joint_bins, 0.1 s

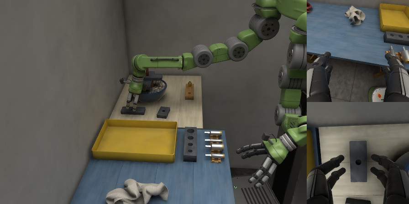R joints -1 50 19 25 27 -97 132, 748 -200 52, 24 -5 -97, -20 -98 0, 65, tips 18 -40 146, 18 40 147, -18 41 147, -18 -41 146. L joints 75 -36 35 122 94 -127 77, 329 398 101, 76 -4 -65, -4 -100 1, 126, tips 18 74 147, 18 -74 147, -18 -74 147, -18 74 147. Torso joints 675. Base. Camera 696 1179 856, -4 -86 -50, -100 7 -4

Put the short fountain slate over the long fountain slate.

128 127 125 128 126 133 126 132 128 128 128 128 128 128 128 128 128 128 128 128 128 128 128 128 128 128 128 255 128 128 128 128 128 128 128 128 128 128 128 128 128 128 128 128
